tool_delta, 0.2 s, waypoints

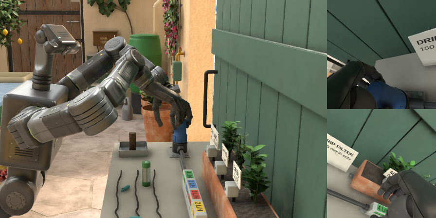R 19 342 1262, 8 100 -1, 99 -8 -9, 39, tips 15 20 125, 21 74 126, 4 74 125, -12 75 122, -27 77 109. L 69 434 1552, 0 100 0, -82 0 -57, 41, tips 15 -19 124, 21 -75 125, 4 -75 125, -13 -69 121, -28 -71 110. Base. Camera 548, 0 23 97, 100 0 0

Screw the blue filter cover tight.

R500500500500500500501t500499500i500500500m499500500r500500500l500500500 L499500500501500558485t502473492i499517497m501509498r500500500l500500500 B500500500
